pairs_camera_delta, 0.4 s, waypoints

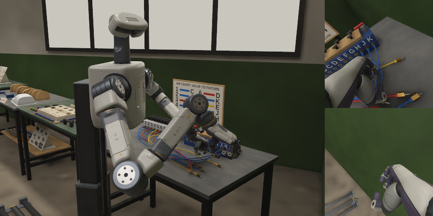R 216 181 1046, 0 98 22, 98 5 -19, 16, tips 17 25 106, 17 69 108, 6 44 74, -10 41 66, -22 40 60. L 231 279 1763, 7 100 8, -76 10 -65, 16, tips 17 -25 106, 17 -69 108, 7 -44 74, -10 -40 66, -21 -39 60. Base. Camera 728, 0 -97 -22

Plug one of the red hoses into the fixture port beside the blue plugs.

R: position x=+0 y=+0 z=+0 grip=+1 thumb thumb_x=+0 thumb_y=-1 thumb_z=+0 index index_x=-1 index_y=+0 index_z=+0 middle middle_x=+0 middle_y=+0 middle_z=+0 ring ring_x=+0 ring_y=+0 ring_z=-1 little little_x=+0 little_y=+0 little_z=+0 | L: position x=-11 y=+8 z=-14 rotation rx=+4.1 ry=+8.7 rz=+1.7 grip=+1 thumb thumb_x=+0 thumb_y=+0 thumb_z=+0 index index_x=+0 index_y=+0 index_z=+0 middle middle_x=+0 middle_y=+0 middle_z=+0 ring ring_x=+0 ring_y=+0 ring_z=+0 little little_x=+0 little_y=+0 little_z=+0 | base forward=+0 left=+0 turn_left=+0.0
